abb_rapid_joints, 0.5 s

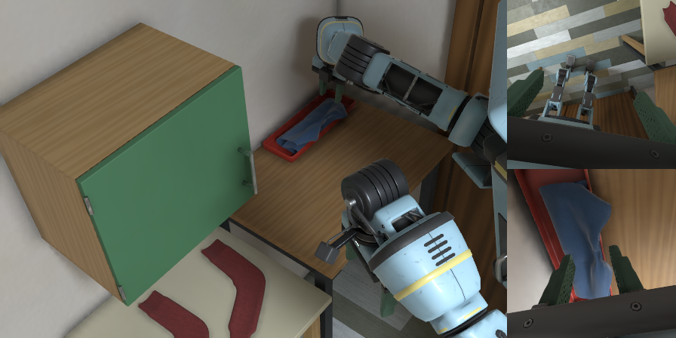R joints 125 54 108 63 65 62 39, 129 -837 129, 4 -9 -99, -49 87 -10, 43. L joints 118 1 -67 75 99 -116 78, 431 -31 413, -1 0 -100, 0 -100 0, 110. Torso joints 492. Base. Camera 747 514 1266, -19 -70 -69, -94 34 -8
T_ROB_R: MoveAbsJ [124.9,53.9,107.6,63.5,65.4,61.6,39.5], vmax, fine, tool0;
T_ROB_R: g_MoveTo 42.6;
T_ROB_L: MoveAbsJ [117.6,1.4,-67.1,75.0,98.8,-115.6,78.5], vmax, fine, tool0;
T_ROB_L: g_MoveTo 110.0;
Set_torso [491.8];
Set_base [0.0,0.0,0.0];

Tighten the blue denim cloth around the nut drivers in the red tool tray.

T_ROB_R: MoveAbsJ [118.9,54.1,109.2,59.8,69.4,64.9,76.9], vmax, fine, tool0;
T_ROB_R: g_MoveTo 67.7;
T_ROB_L: MoveAbsJ [117.6,1.5,-67.1,75.1,98.8,-115.6,78.5], vmax, fine, tool0;
Set_base [-0.2,0.1,0.0];
